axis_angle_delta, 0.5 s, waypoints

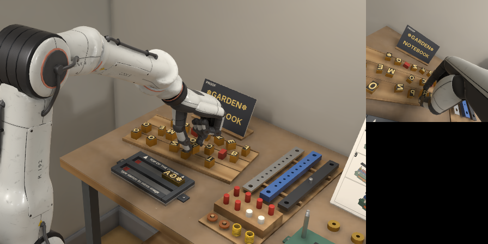R 649 63 68, 4 -1 -100, 97 -24 4, 7, tips 21 44 176, 23 84 178, 9 62 97, -14 57 86, -30 57 78. Base. Camera -347 -662 870, 68 52 -52, 62 -78 3

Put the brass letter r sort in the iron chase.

position: -9.9 2.1 0.0; rotation: -0.03 0.03 1.00 9.6; gripper: 0.0; thumb: 0.1 1.4 -0.4; index: 0.2 -1.2 -0.4; middle: 0.0 0.0 -0.6; ring: -0.1 0.2 -0.6; little: 0.0 0.2 -0.4
